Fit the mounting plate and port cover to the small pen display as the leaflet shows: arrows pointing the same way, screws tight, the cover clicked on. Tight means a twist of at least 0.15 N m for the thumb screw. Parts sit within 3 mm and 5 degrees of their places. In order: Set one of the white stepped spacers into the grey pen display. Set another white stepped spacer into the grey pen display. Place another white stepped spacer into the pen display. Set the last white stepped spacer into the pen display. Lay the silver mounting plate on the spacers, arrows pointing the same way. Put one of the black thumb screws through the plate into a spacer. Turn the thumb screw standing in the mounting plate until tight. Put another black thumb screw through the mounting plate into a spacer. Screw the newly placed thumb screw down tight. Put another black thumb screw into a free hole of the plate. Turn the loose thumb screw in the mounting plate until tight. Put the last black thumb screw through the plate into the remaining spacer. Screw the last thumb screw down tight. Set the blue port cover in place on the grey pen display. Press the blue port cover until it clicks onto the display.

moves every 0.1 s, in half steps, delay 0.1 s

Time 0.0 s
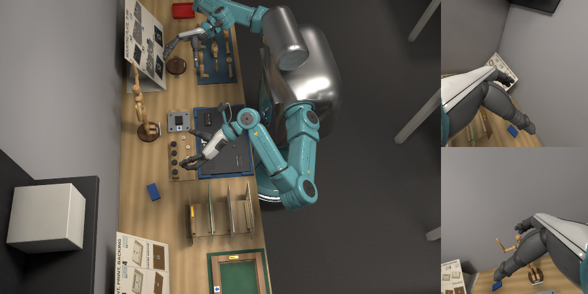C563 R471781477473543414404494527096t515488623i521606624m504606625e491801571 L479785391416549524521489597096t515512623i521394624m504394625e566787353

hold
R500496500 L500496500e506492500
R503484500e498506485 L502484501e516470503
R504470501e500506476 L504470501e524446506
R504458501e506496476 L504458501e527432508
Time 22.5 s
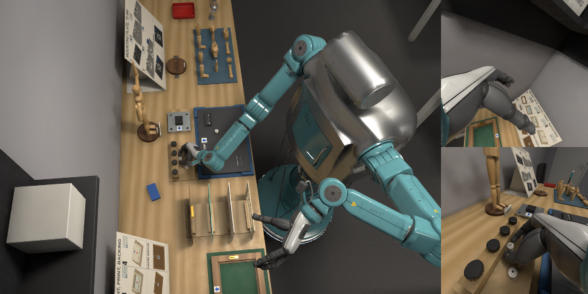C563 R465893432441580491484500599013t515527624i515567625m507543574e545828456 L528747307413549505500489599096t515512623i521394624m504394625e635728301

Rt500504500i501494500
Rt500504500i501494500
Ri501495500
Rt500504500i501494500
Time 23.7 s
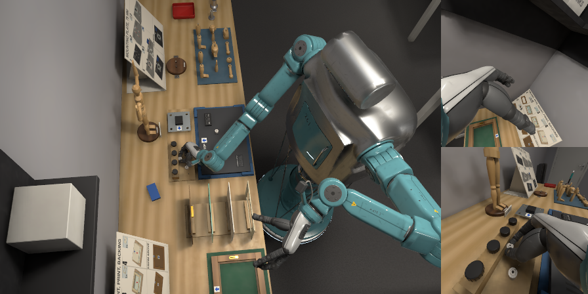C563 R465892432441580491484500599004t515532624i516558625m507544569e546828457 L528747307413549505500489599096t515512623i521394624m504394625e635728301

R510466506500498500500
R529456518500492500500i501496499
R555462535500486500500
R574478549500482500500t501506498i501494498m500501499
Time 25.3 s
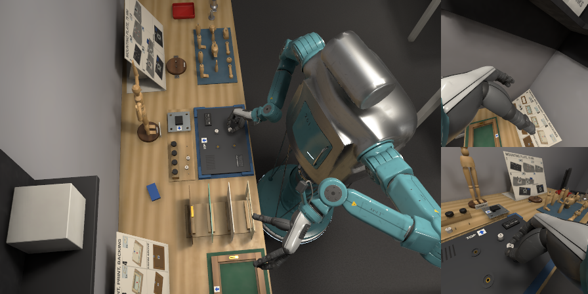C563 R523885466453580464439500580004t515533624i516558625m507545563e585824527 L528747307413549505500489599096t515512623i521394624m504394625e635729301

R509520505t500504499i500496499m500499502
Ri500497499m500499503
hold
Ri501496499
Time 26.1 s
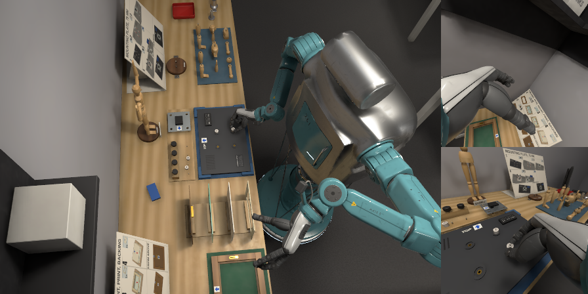C563 R524887467453580464439500579004t515533624i516559626m507544566e586824527 L528747307413549505500489599096t515512623i521394624m504394625e635728301

R499500502503498503500
R497502503505498504500
R499506502505500504500
R500510500
R500510500
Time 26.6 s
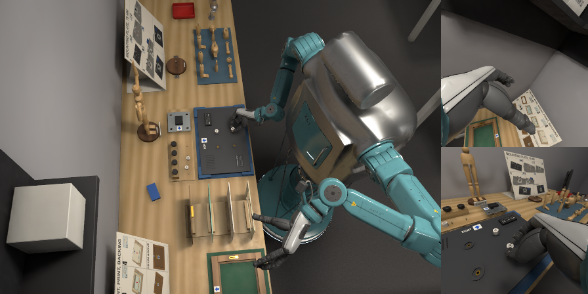C563 R524888467451580465439497579004t515533624i516559626m507544566e587825526 L528747307413549505500489599096t515512623i521394624m504394625e635728301

R499508502
R500506500
R500504500
hold
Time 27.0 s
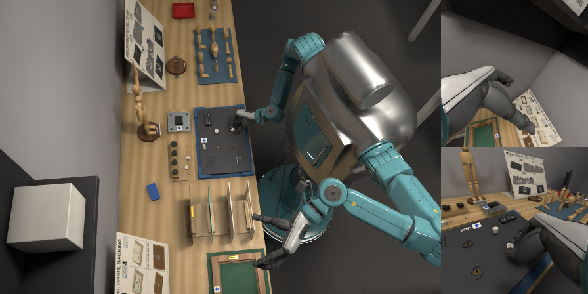C563 R524890467451580466439497579004t515533624i516559626m507544566e587825526 L528747307413549505500489599096t515512623i521394624m504394625e635728301

hold
hold
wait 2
R500502500500498500500t501502499i500498499
Rt500499500i500499500
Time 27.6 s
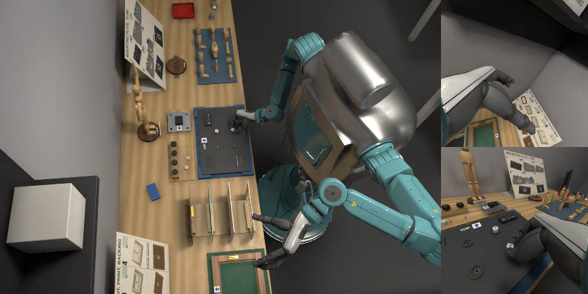C563 R524890467451580466439497579004t515532624i516559626m507544566e587825526 L528747307413549505500489599096t515512623i521394624m504394625e635728301

R500500500500498500500i500501500
R500496500t500499500i500502500
R500486500t500498500i500503500
R497476500t500497500i500503500
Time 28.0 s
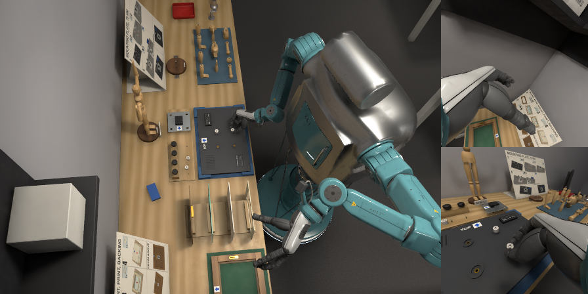C563 R524890467452580465438497578006t515531624i516560626m507544566e587825527 L528747307413549505500489599096t515512623i521394624m504394625e635728301

R482466490500498500500t500494500i499507500m500500502
R462460477498492499500t500496501e467498501
R438468461500486497500e448504492
R420482451501480496500m499500502e439510481
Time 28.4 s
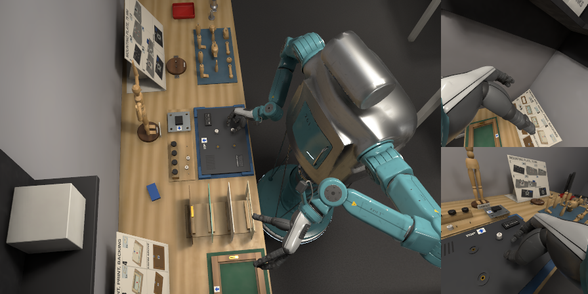C563 R518882464453580463435497576015t515526624i515567626m507544567e581824527 L528747307413549505500489599096t515512623i521394624m504394625e635728301

R412494446501478498500e437514471
R410498445501478498500m500500502e436512470
R412504446500476497500m500500502e434508466
R412506446500476497500m500500502e437506463
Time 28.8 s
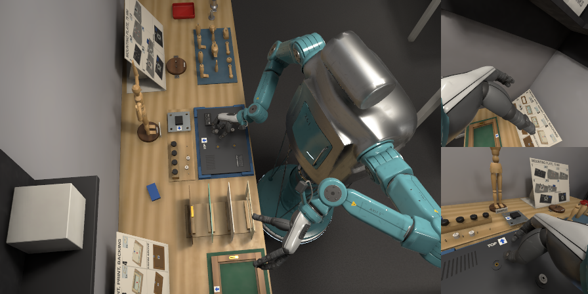C563 R500881453461582457424498565015t515526625i515568626m506544569e567827520 L528747307413549505500489599096t515512623i521394624m504394625e635728301

R413510447500478497500m500500502e438504459
R418512451500480497500m500500502
R437512463500484497500m500500502
R459508474501488498500m500500502
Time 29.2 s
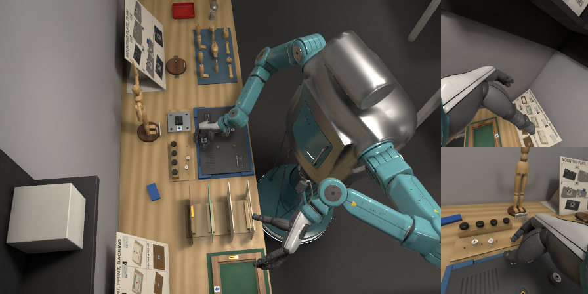C563 R483884443470582452415500553015t515526625i515568626m506544572e556828512 L528747307413549505500489599096t515512623i521394624m504394625e635728301

R481504488m500500502
hold
hold
hold
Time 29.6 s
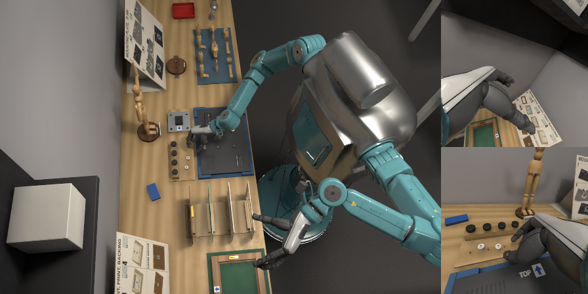C563 R479884440472583451413500549015t515526625i515568626m507544574e554828510 L528747307413549505500489599096t515512623i521394624m504394625e635728301

hold
R495506496
R489514488
R482524479
R477532475
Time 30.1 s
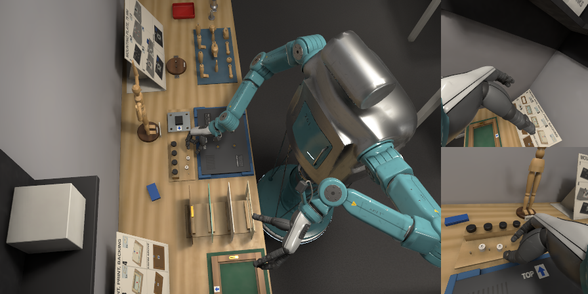C563 R477887438472583451413500550015t515526625i515568626m507544574e553829507 L528747307413549505500489599096t515512623i521394624m504394625e635728301

R477532475
R483528480
R489518485
R497512492
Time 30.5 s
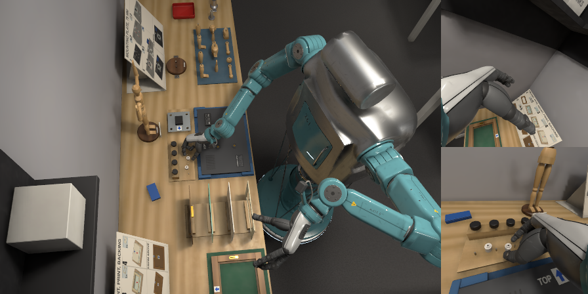C563 R473893434472583451413500549015t515526625i515568626m507544574e551831499 L528747307413549505500489599096t515512623i521394624m504394625e635728301

R498504496
hold
hold
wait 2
Rt500507500i500494500
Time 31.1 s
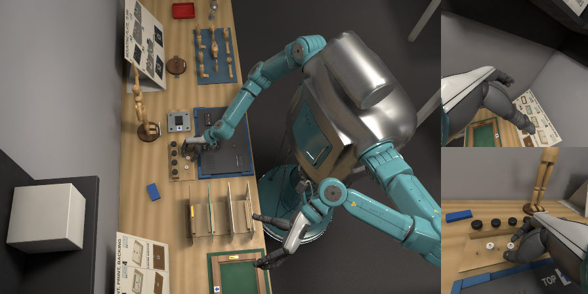C563 R473893433472583451413500550015t515526625i515568626m507544574e551831498 L528747307413549505500489599096t515512623i521394624m504394625e635728301

hold
Rt500507500i500493500
Rt500506500i501493500
Rt500506500i501493500
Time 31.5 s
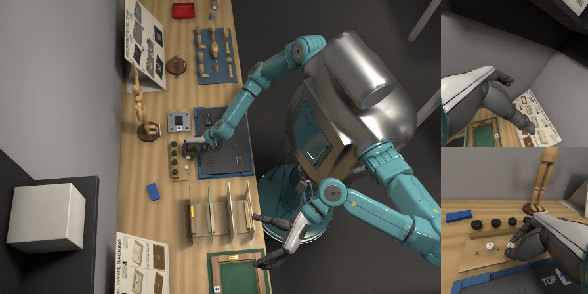C563 R473893433472583451413500550004t515533625i515561626m507544574e551831498 L528747307413549505500489599096t515512623i521394624m504394625e635728301

Rt500503499i500496499
Rt501507497i501493497m500500499
R500502500t501511496i502490496m500500497
R500498500t501512496i502489496
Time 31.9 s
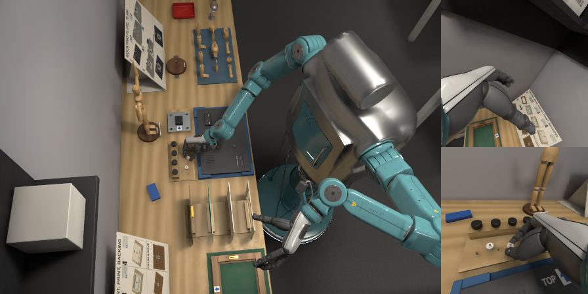C563 R473894433472583451413500550003t515534625i516559626m507544573e551831498 L528747307413549505500489599096t515512623i521394624m504394625e635728301

R500492500m500500497
R500482500m500500497e492492512
R500476500m500500497
R510466504
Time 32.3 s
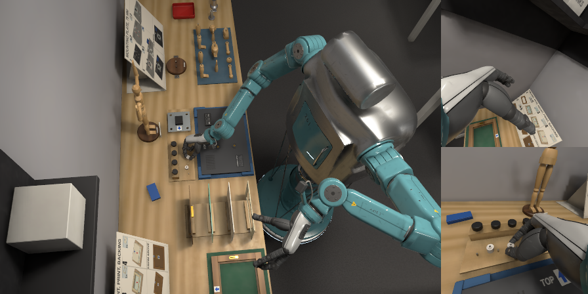C563 R473890433472583451413500550002t515534624i516559626m507544569e550830500 L528747307413549505500489599096t515512623i521394624m504394625e635728301

R530458511500498500500t502511497m500500497
R555460516498494499500
R577476525500492500500
R590490528500492500500m500500497e541488563
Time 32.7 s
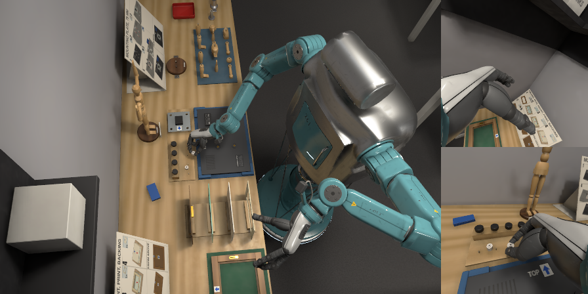C563 R484883436474583450412500547002t515534624i516559626m507544566e555829510 L528747307413549505500489599096t515512623i521394624m504394625e635728301

R592498528500492500500e542484558
R592500528500492500500e543482554
R592500528500492500500m500501498e546482551
R594502529500492500500e546480548
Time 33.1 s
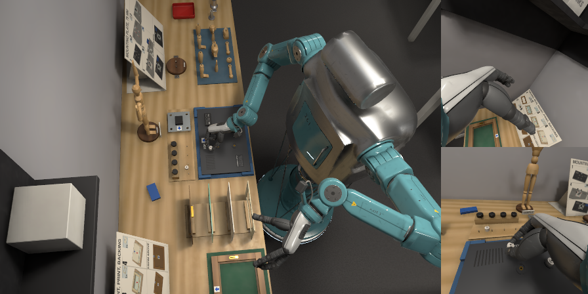C563 R503882442476583449409500542002t515534624i516559626m507544564e564825521 L528747307413549505500489599096t515512623i521394624m504394625e635728301

R591504530498492499500e545478545
R587510528498492499500e542478540
R578518523500494500500e539484529
R558522516500496500500
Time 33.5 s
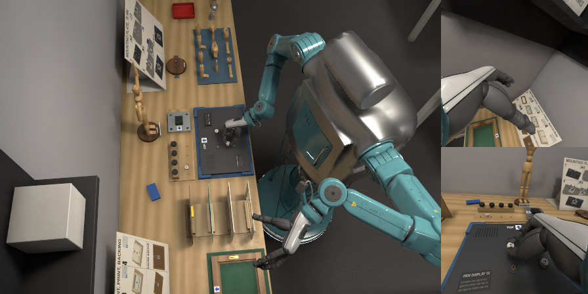C563 R521884448479583448407500537003t515534624i516559626m507545563e573821530 L528747307413549505500489599096t515512623i521394624m504394625e635728301

R527522508
R509516502
R500508500
hold
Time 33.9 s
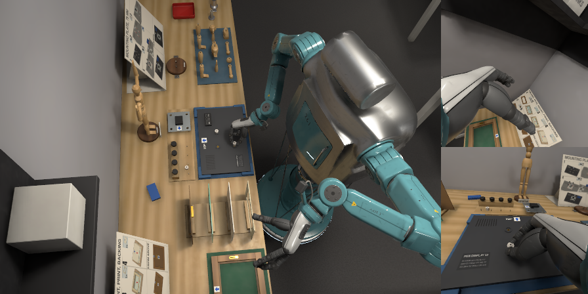C563 R525887449480582447407500536003t515534624i516559626m507545563e576821530 L528747307413549505500489599096t515512623i521394624m504394625e635728301

hold
hold
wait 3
R500506500503498500500t503511497
R500510500
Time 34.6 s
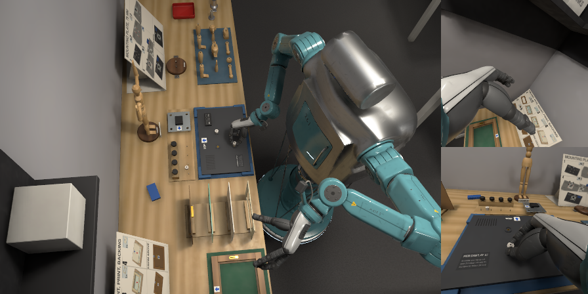C563 R525888449480583448407500536003t515534624i516559626m507545563e576821530 L528747307413549505500489599096t515512623i521394624m504394625e635728301

R500510500
R500508500
R500508500
hold
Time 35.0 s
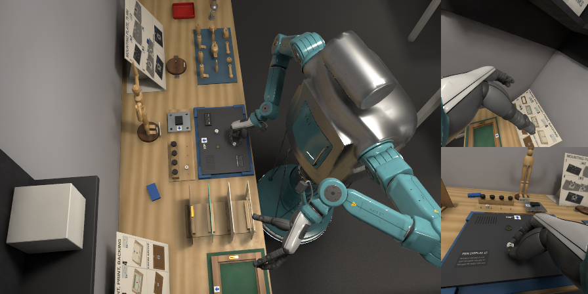C563 R525890449480583448407500536003t516534625i516559626m507545563e576822529 L528747307413549505500489599096t515512623i521394624m504394625e635728301

R500502500
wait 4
Rt501505498i501495498
R500500500500498500500t500501500i500499500
Rt500499500i500501500
